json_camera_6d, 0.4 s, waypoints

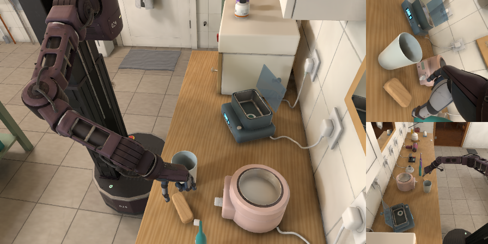R -6 192 712, 21 88 43, 91 -33 23, 45, tips 13 0 105, 12 79 106, 5 37 63, -9 34 56, -18 33 50. Camera 753, -6 -71 -71
{"arm": {"position": [-0.006, 0.192, 0.712], "rotation": [-0.343, -0.341, 0.875, 0.915, -0.332, 0.230], "gripper": 0.045, "thumb": [0.013, 0.000, 0.105], "index": [0.012, 0.079, 0.106], "middle": [0.005, 0.037, 0.063], "ring": [-0.009, 0.034, 0.056], "little": [-0.018, 0.033, 0.050]}}

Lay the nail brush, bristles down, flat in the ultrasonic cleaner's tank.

{"arm": {"position": [-0.005, 0.217, 0.737], "rotation": [-0.369, -0.330, 0.869, 0.905, -0.341, 0.255], "gripper": 0.044, "thumb": [0.013, 0.002, 0.105], "index": [0.012, 0.077, 0.106], "middle": [0.005, 0.036, 0.063], "ring": [-0.009, 0.034, 0.055], "little": [-0.018, 0.033, 0.050]}}
